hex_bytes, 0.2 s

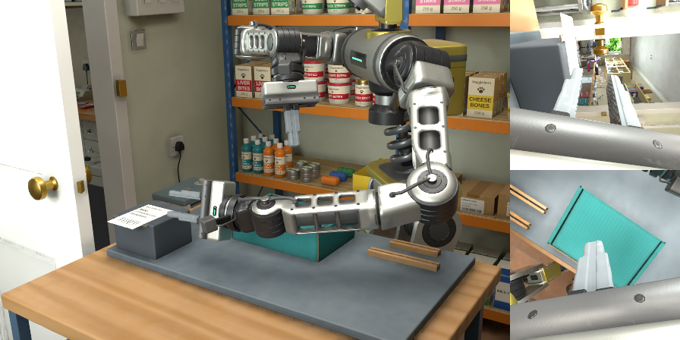R 69 298 1189, 5 92 -40, -99 -1 -14, 0. L -172 400 1117, -88 2 48, 13 -95 27, 30. Base. Camera 1390, -1 29 96, 100 4 0

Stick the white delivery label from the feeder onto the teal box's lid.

94A73D83980A82D80AFFF95C6B8858828998593BA4800800800
